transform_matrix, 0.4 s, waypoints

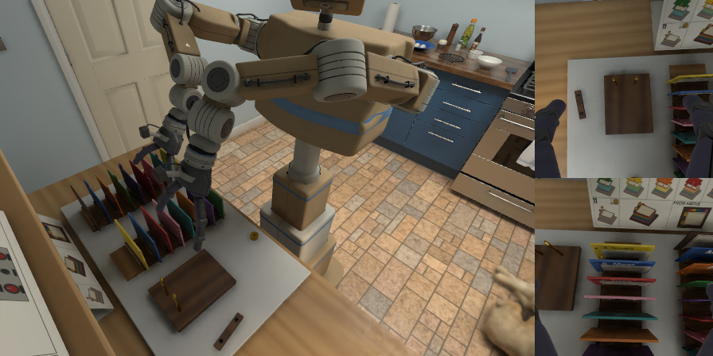R 540 -131 260, 61 0 -79, 0 -100 0, 126, tips 0 -92 135, 0 92 136. L 587 86 301, 48 0 -88, -1 -100 0, 126, tips 0 72 146, 0 -71 147. Base. Camera 743 479 786, -55 -50 -67, -70 72 4
right matrix: 0.791 -0.003 0.612 0.540 -0.003 -1.000 -0.001 -0.131 0.612 -0.001 -0.791 0.260; gripper: 0.126; thumb: 0.000 -0.092 0.135; index: 0.000 0.092 0.136
left matrix: 0.879 -0.008 0.478 0.587 -0.007 -1.000 -0.004 0.086 0.478 0.000 -0.879 0.301; gripper: 0.126; thumb: 0.000 0.072 0.146; index: 0.000 -0.071 0.147
base: 0.000 0.000 0.000

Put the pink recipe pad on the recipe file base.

right matrix: 0.790 -0.002 0.614 0.539 -0.002 -1.000 0.000 -0.131 0.614 -0.001 -0.790 0.165; index: 0.000 0.092 0.135
left matrix: 0.877 -0.009 0.480 0.588 -0.007 -1.000 -0.005 0.086 0.480 0.001 -0.877 0.206; thumb: 0.000 0.071 0.146
